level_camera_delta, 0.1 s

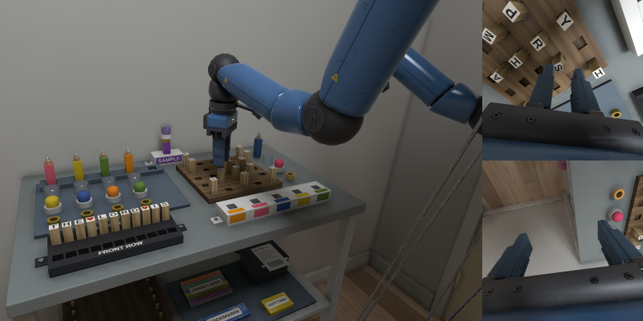R 310 227 906, -13 98 12, -87 -6 -50, 94. L -32 318 781, 0 100 0, -28 -1 -96, 27. Base. Camera 1255, 2 38 93, 100 -6 0

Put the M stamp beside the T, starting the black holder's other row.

R500500500500500500500 L528501551500532500500 B500500500
